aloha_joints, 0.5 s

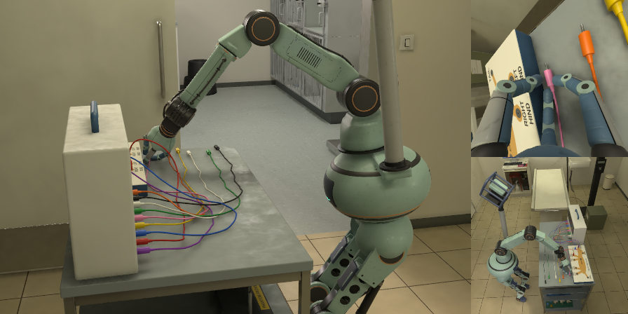R joints -8 41 92 -78 35 -62, 648 -48 16, 50 -48 -72, -52 50 -69, 19, tips 0 -21 147, 14 6 146, -14 6 146. Torso joints 272. Base. Camera 329 1868 621, 2 -95 -30, -100 -1 -1
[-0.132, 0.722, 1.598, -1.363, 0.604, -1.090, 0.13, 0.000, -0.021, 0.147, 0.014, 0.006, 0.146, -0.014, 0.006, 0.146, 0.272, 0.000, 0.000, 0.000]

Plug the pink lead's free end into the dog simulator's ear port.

[-0.132, 0.727, 1.596, -1.365, 0.604, -1.089, 0.00, 0.000, -0.021, 0.147, 0.003, 0.003, 0.143, -0.003, 0.005, 0.143, 0.272, 0.000, 0.000, 0.000]
